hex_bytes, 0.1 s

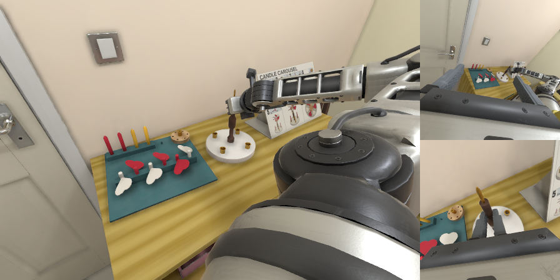R 88 313 604, -24 61 76, 95 0 30, 14. L -346 -11 -64, 9 17 98, 98 -20 -5, 110. Base. Head -58 37. Camera 488, 0 60 80, 100 0 0

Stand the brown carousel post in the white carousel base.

7FD7FC8047877F9861ED4800800800800800800000800800800800800
